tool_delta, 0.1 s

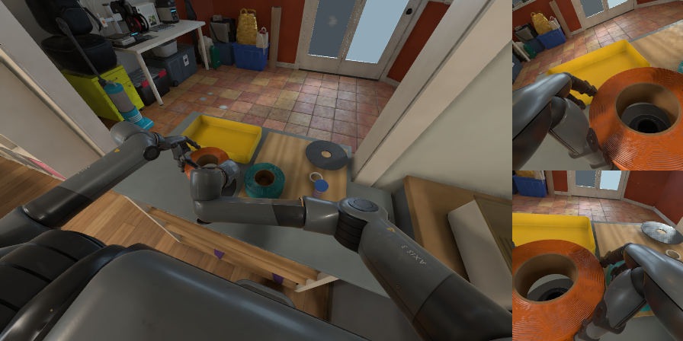R -125 504 381, -35 88 31, 70 2 71, 68, tips 16 -12 122, 29 102 124, 6 44 75, -13 40 67. L -254 490 452, 28 96 -6, -20 0 -98, 64, tips 8 6 123, 29 -105 124, 6 -45 64, -14 -43 57. Base. Camera 1437, 0 78 62, 100 0 0

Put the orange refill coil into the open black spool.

R508488504503502497485t509508502i498477504m500501501r500500500 L506509509499501504486t509496502i499513503m500500500r500500500 B500500500
